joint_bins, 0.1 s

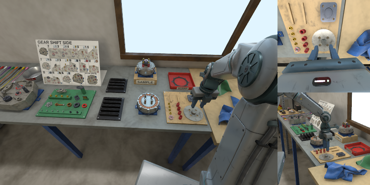R joints -14 18 -12 114 5 49 -23, 496 26 83, 0 0 -100, 37 -93 0, 37. Torso joints 425. Base. Head 21 46. Camera -2 177 617, 65 24 -72, 35 -94 0

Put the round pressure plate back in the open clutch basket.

128 132 128 129 129 123 130 87 128 128 128 128 128 128
